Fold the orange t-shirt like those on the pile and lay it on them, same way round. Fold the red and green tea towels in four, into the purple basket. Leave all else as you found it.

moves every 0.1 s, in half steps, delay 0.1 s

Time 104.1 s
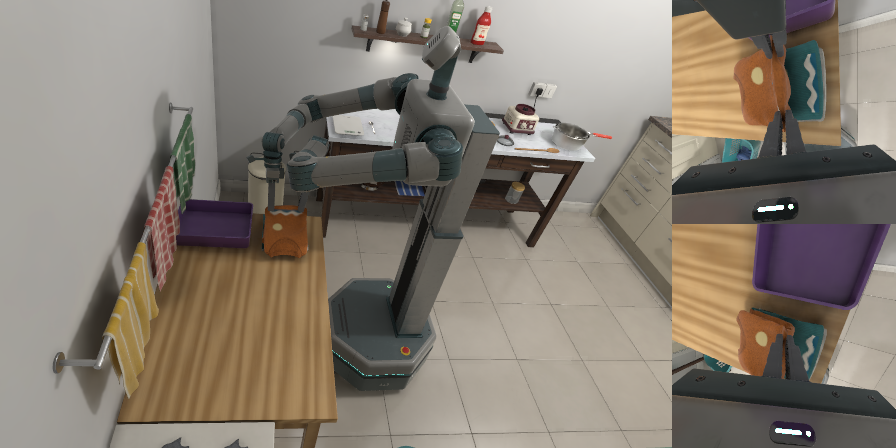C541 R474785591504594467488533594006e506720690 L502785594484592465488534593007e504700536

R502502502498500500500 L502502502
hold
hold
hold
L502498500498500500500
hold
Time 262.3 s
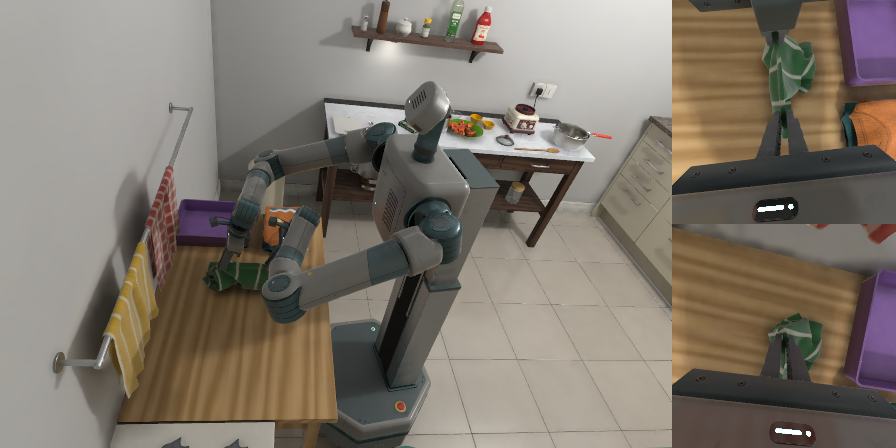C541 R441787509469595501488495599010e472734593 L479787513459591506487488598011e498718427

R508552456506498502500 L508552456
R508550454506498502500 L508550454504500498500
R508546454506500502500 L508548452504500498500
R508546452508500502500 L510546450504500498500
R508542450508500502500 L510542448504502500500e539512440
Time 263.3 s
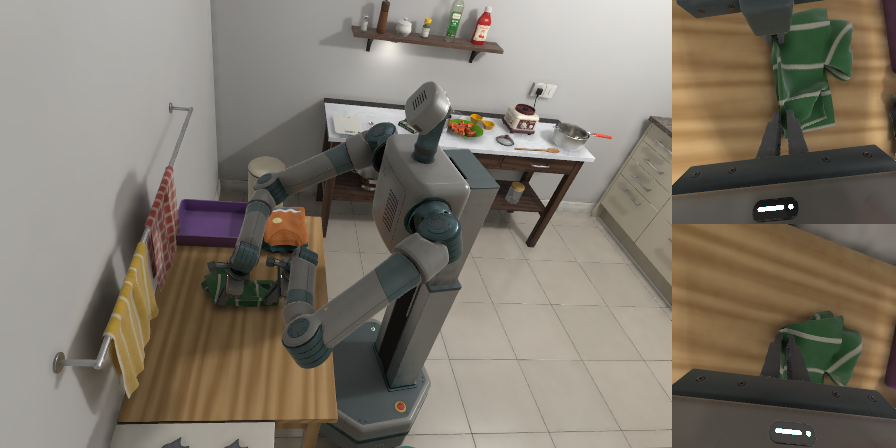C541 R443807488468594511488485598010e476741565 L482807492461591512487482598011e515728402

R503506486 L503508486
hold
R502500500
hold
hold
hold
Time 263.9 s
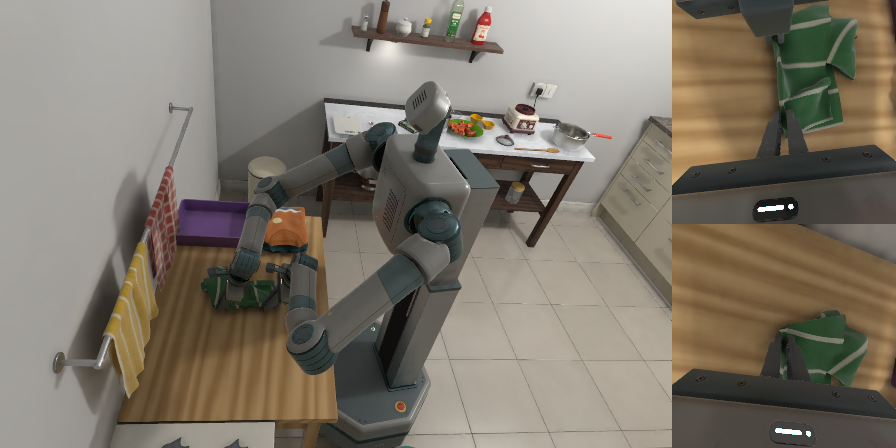C541 R444808486468594511488484598010e477742563 L482808490460591513488481597011e517728400

hold
hold
L502498504
R500498502
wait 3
R502498502500500500530 L502500502500500500529
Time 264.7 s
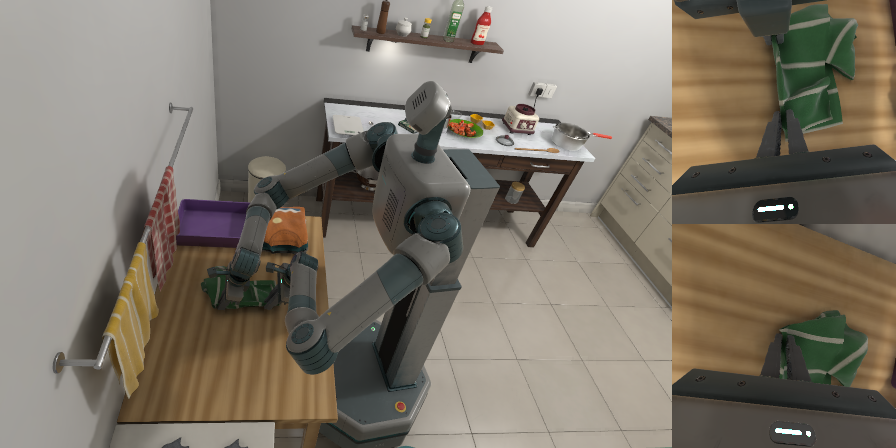C541 R444808486468594511488484598010e477742563 L482808490460591513487481597011e517729400

hold
hold
L500498500
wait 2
R504490500 L504492500
R508478496 L506484496
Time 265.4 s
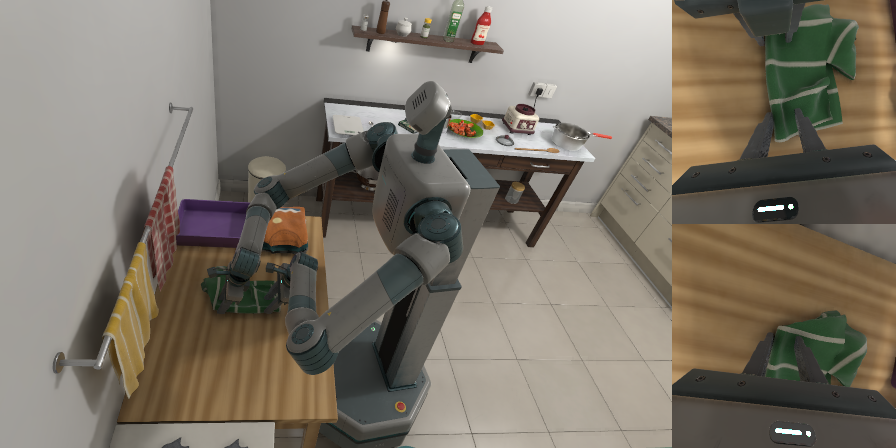C541 R444808486468594511488484598040e477742563 L482808490461591513487481597040e517729400

R512458491 L510472494
R514442491498500500500 L514462491
R508430504494500498500 L514456495498502498500
R497428522490500498500 L510458504496502496500e480466505
R484432545486500497500 L505462518494502492500
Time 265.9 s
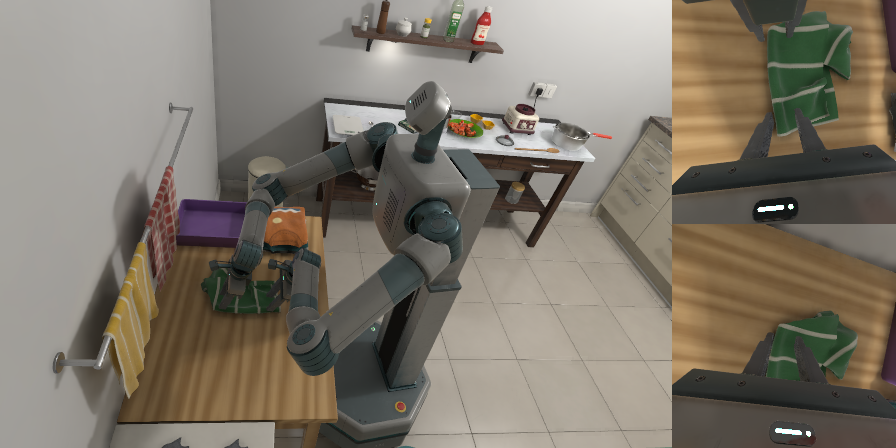C541 R445798485468594509488486598040e475739563 L484802489461591513488481598040e517726398

R477440565484500497500 L502466534492502490500
R475450579482500495500 L498470548490502490500
R478458585484500497500 L496476556489502488500
R484468585484500497500 L495482558489502488500
R490474583486500497500 L497490558489502488500
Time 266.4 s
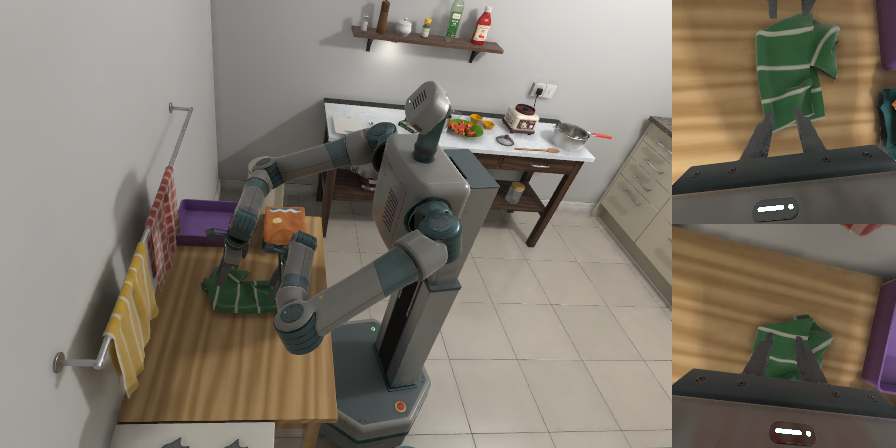C541 R440786501471596497488500599040e472734586 L483795498469595507488489599040e506720410

R492480582488500497500 L496496554492500490500e459490572
R492482582488500497500 L496500552492500490500
R490486585488500497500 L494502550492500490500
R490486587488500497500 L492508550492500490500
R492492580490500496500 L494510544494500490500
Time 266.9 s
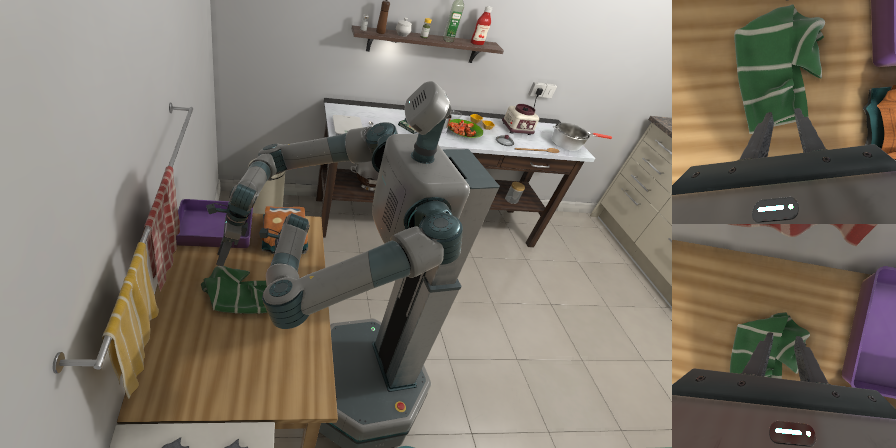C541 R438783517473596488488509599040e475733604 L482795508475597501488496599040e499718423

R495494564492500498500 L496510536496500492500
R498496542 L497506524
L499502512498502498500
hold
R502498500500500498500
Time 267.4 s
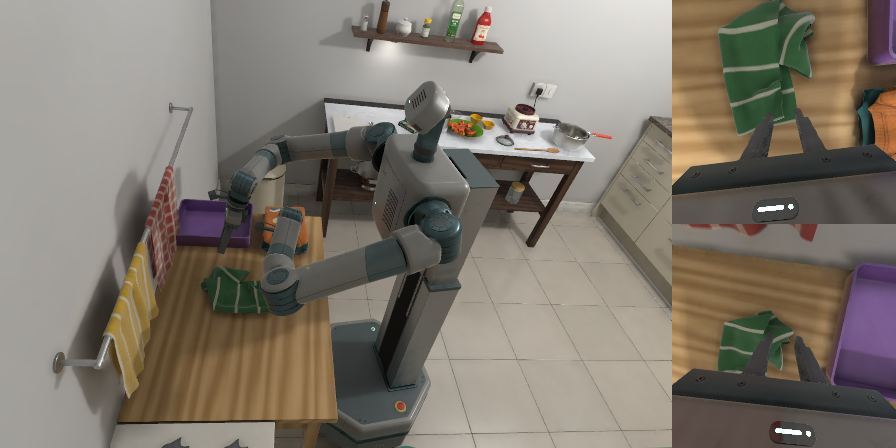C541 R437782528474595484488514598040e479732619 L481797515480598497488500599040e496719432

hold
R502498500500500500500
hold
L504498498
L502504496
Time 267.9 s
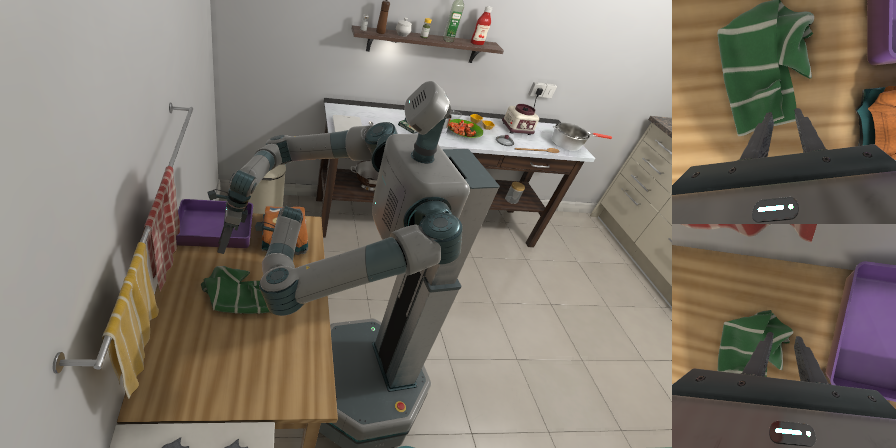C541 R437783528474595484488514598040e479732619 L481797515480598497489500599040e496719433

L502516492
L500528490500498502500
L499536488
L498538490
L498542492e510522496
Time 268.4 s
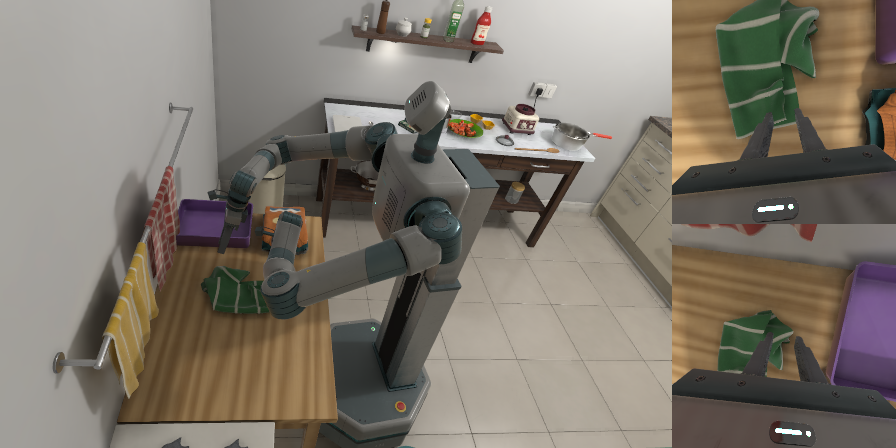C541 R437783528474595484488514598040e479732619 L480802513479598497488500599040e497722432

Re502508496 L496540494e508518498
L496538496e506516502
L498528496
L500516498
hold
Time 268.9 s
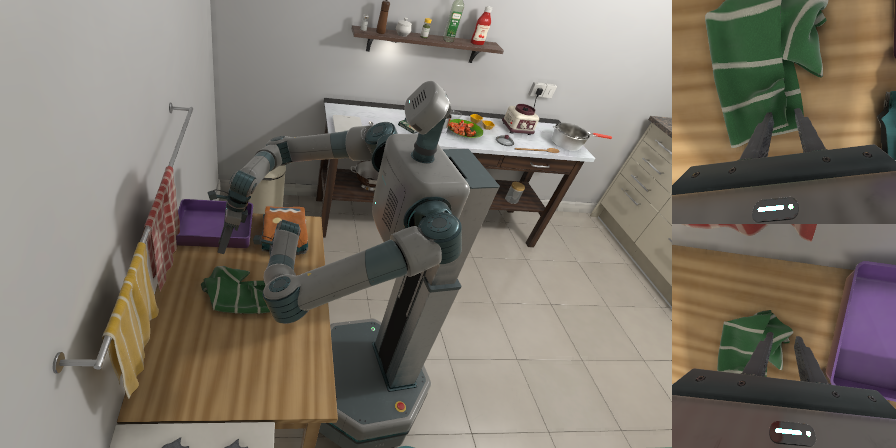C541 R437783528474595484488514598040e480733619 L479810512479598497488500599040e499726432

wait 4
L502498498
L502498496
hold
hold
hold
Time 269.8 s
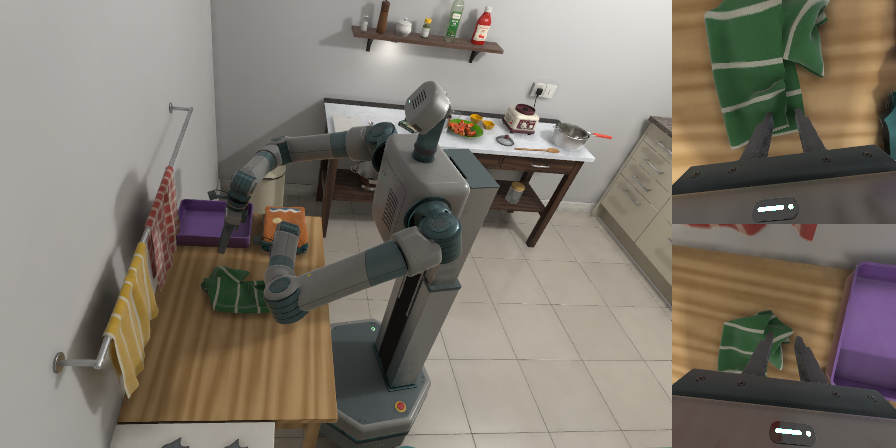C541 R437783528474595484488514598040e480733619 L479811512479598497488500599040e499726432

L502498498502500500492
hold
L502498498500500500492
hold
L502498500500500500492
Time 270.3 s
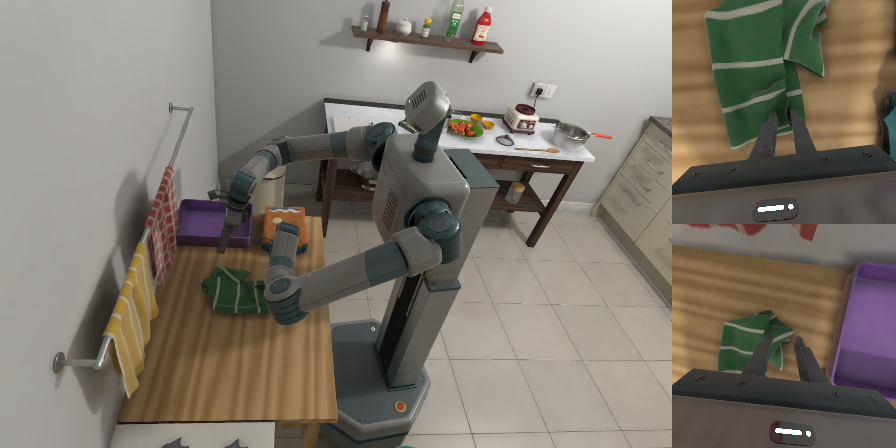C541 R437783528474595484488514598040e480733619 L479811512479598498488500599024e499726431

hold
L502498500500500500493
hold
L502498498500500500497
hold
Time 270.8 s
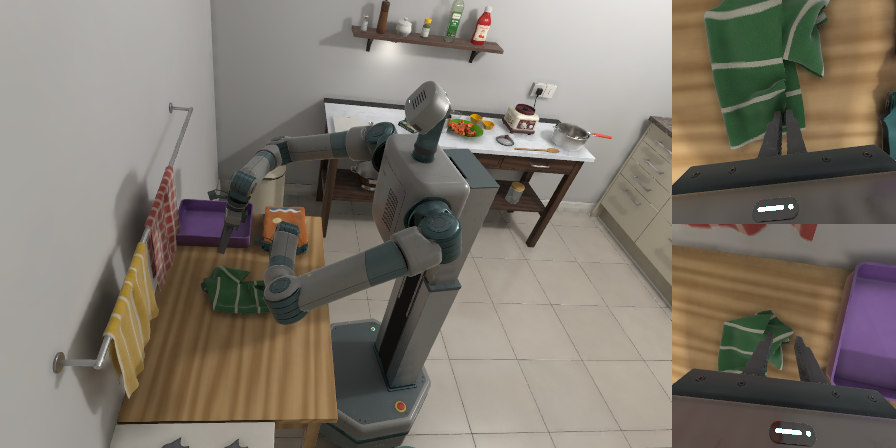C541 R437783528474595484488514598040e480733619 L479811512479598497488500599002e499726431

L502498498500500500497
hold
hold
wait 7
R512498497500500500510 L504488498502500502500
R522498495 L504474496504500502500
